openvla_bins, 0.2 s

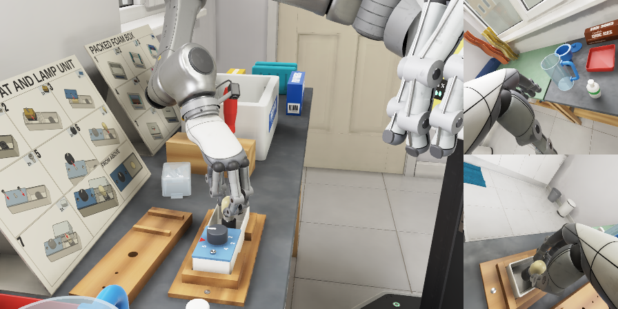R -7 81 793, 0 93 38, 49 33 -81, 21, tips 16 32 133, 27 70 135, 6 69 134, -11 46 61. L 168 -30 349, 0 93 38, 82 -21 52, 104, tips 9 10 133, 25 -112 135, 6 -113 135, -11 -113 131. Base. Camera 443, 0 -93 -38

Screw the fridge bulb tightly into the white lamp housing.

128 128 128 128 128 128 69 128 126 128 128 129 128 128 130 128 128 128 128 128 128 128 128 128 128 255 128 128 128 128 128 128 128 128 128 128 128 128 128 128 128
